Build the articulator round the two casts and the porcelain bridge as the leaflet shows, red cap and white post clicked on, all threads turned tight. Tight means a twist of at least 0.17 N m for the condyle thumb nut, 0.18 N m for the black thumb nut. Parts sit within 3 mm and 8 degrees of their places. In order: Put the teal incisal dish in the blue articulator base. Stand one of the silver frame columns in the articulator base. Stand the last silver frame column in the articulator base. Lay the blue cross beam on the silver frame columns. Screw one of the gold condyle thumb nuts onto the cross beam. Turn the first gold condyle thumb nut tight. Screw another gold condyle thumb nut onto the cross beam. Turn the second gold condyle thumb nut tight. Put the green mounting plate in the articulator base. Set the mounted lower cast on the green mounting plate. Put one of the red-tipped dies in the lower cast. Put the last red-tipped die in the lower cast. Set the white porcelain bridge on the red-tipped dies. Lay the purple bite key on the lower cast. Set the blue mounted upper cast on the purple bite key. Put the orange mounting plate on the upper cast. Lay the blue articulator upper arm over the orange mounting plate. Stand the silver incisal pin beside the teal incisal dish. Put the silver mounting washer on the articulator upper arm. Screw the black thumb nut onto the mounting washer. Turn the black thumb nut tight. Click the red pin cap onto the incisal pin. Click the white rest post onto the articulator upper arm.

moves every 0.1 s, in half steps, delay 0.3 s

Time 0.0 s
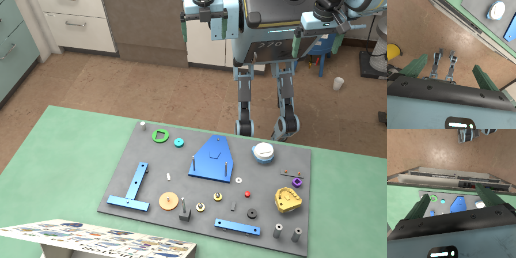C550 R502664479500600499600500508110e460627541 L583667459499600500400499491110e651637488

hold
B503498498
B510494492
B521487484
B531481477
B540475471
B547471465
B551467461
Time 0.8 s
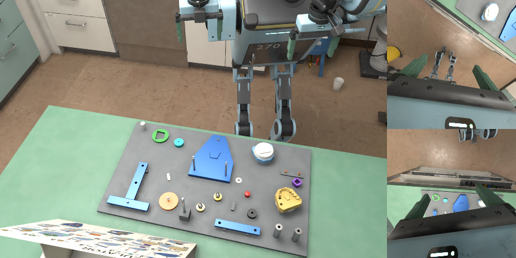C550 R496664476500600499600501505110e457627539 L577667453499600500400499494110e647637482

B553465460
B555465459
B554466459
B550468462
B544471466
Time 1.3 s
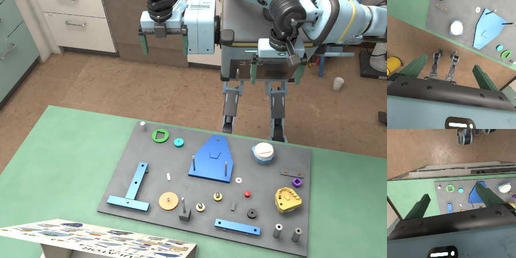C550 R469664461500600499600500491110e440627530 L546667427499600500400499508110e621637448

B537476472
B529482478
B519489486
B509495493
hold
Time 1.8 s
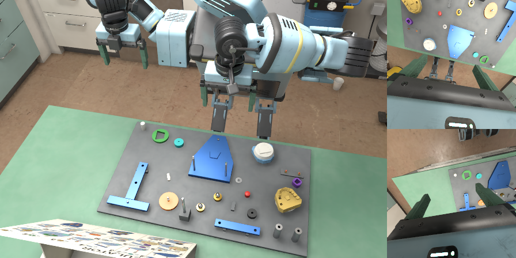C550 R441665450500600499598500479110e421627522 L513667406500600500402500521110e589637417

hold
hold
hold
hold
hold
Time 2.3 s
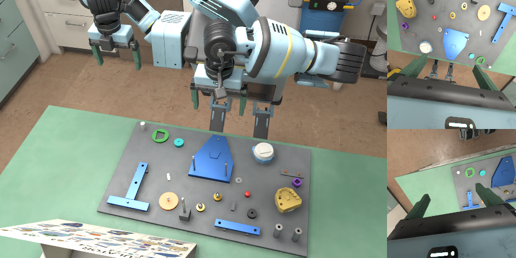C550 R438664449500600499597500477110e417627521 L509667405499600500403499522110e583637411

hold
R500496500e492504497 L500496500e497504495
R500486500e476508490 L499486502e491514484
R501470503e465502484 L499468502498500499500e484514478
R499456502498500499500e469488485 L499454502e481504481
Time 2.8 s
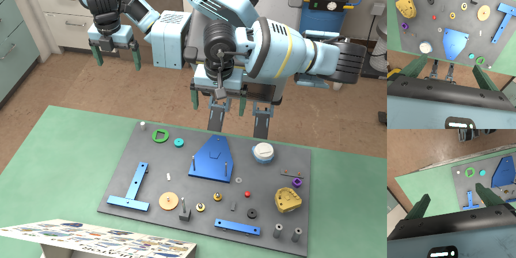C550 R438664449500600499597500477110e417627521 L509667404499600500403499522110e583637411

R499444502e479474489 L501444503e480492489
R501446503e489466490 L501446503500500500500e486478497
R502452501e492464493 L500452500e494466504
R500458500e493462496 L500458500e497460508
R498464499e495462496 L500464500e501462509
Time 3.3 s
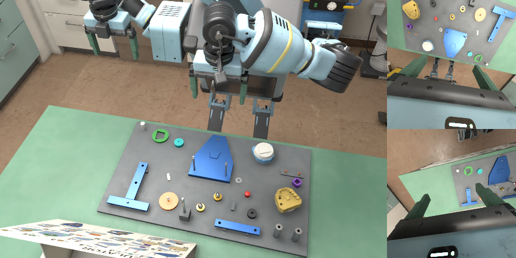C550 R438653450500600498597500477110e411625518 L509655405499600499403499522110e578638407

R499474497e493464496 L499476497e503466505
R499490496502500501500e492480493 L499494496503500499500e502484501
R499500496 L499502496
hold
R500498500
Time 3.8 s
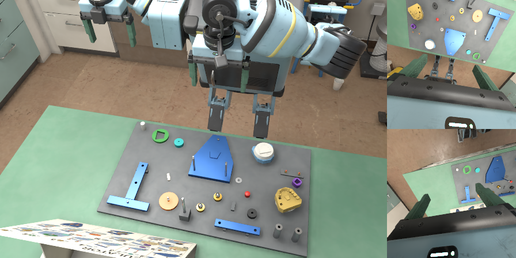C550 R438643450500600499597500477110e409615516 L509646405499600499403500522110e578628409

hold
hold
hold
R496500501500502500500
R490500503498506499500
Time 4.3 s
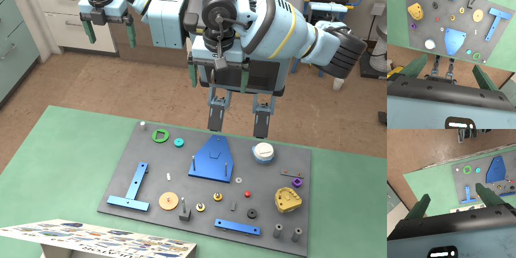C550 R438644449499600499597500477110e408614515 L509647404500600500403500522110e578628409

R485500508499508497500
R480502510497510497500e494510517
R475504511497514497500e496510524
R473504512497516497500e494514525
R468506512497518497500e489520526 L500500500
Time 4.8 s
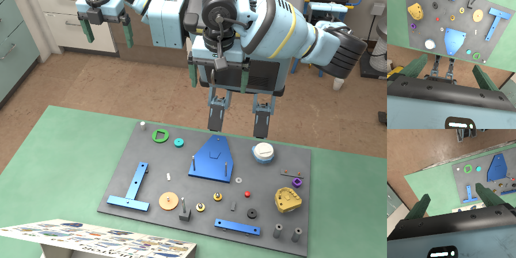C550 R435644450501600499596499473110e407615516 L509647404500600500403500522110e578628409

R463510515496520494500e488524530
R463514517496522494500e487528532
R462516519496522492500e487532532
R460518518496522492500e486536529
R461524516497524490500e484542528
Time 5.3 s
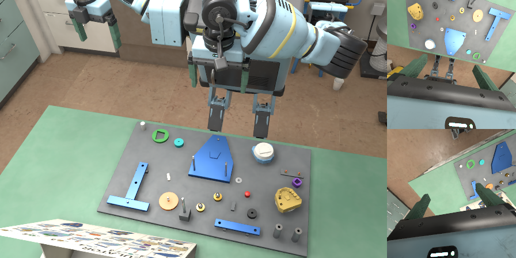C550 R427646453505600494590493457110e405620524 L509647404500600500403500522110e578627409

R463528515498524489500e485544525
R464534513498524489500e484550522
R467536510498522489500e483552518
R473540506500520487500e483552511
R478542501501520485500
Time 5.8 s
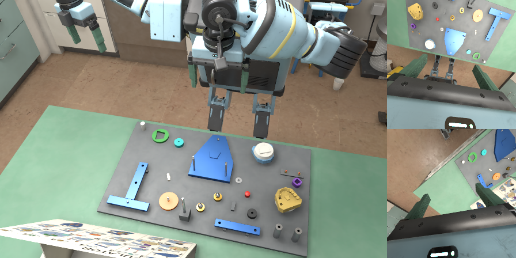C550 R417653458512599489578484439110e401631531 L509647404500600500403500522110e578628409

R485544495501518485500
R491546490502516488500e482554490
R495546484504512489500e482554479
R501544477504510489500e484550473
R506544475505510491500e485548470
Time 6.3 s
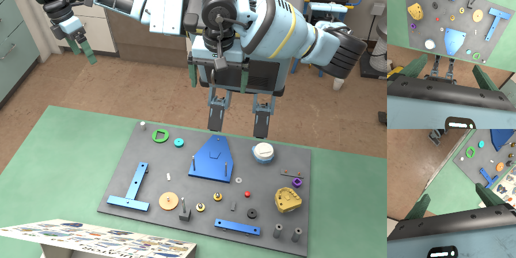C550 R411664458523596486562474426110e396646534 L509647404500600500403500522110e578628409

R514538471506508494500e486542466
R520536467506504496500e485534457
R522532465507502498500e490532454
R525528464506502500500e491526453
R526524462506502502500e492522449
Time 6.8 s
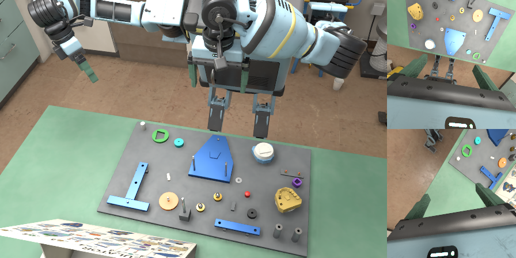C550 R412675451530595488553473420110e392659527 L509647404500600500403500522110e578627409

R528520461507502504500e496508450 Le499500502
R529514463506500506500e496498448
R531508464506500508500e498490449
R529506465505500510500e501486454
R523506470504500512500e502486456
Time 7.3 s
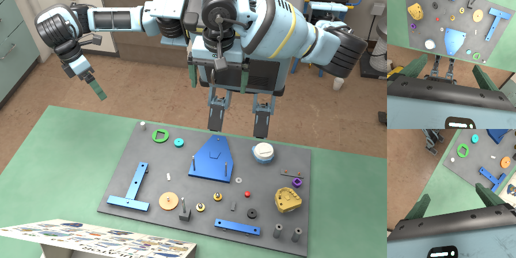C550 R419683441529596493552478417110e390665514 L509647404500600500403500522110e578627409

R522504474504500512500e503482461
R518502477504502512500e504482463
R516498478502502513500e505480466
R513498481502502513500e506476470
R511496485502502513500e506478475
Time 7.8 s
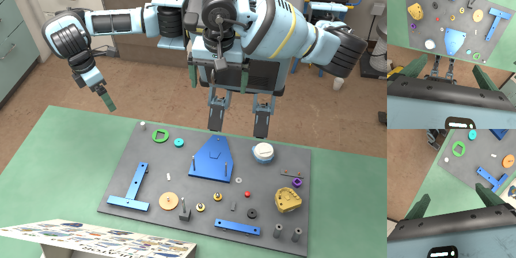C550 R426684433518598498554488416110e390662501 L509647404500600500403500522110e578627409

R509496486502502513500e506478477
R508498490501502511500e505482480
R505496491501502509500e503486484
R503494492499502508500e504488487
R502496494500500506500e503488492
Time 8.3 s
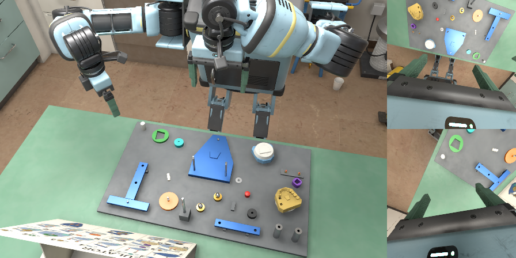C550 R429683428506600500553497415110e392656493 L509647404500600500403500522110e578627409

R501500496501500504500e500492494
R501500498e501496496
Re501500498
hold
hold
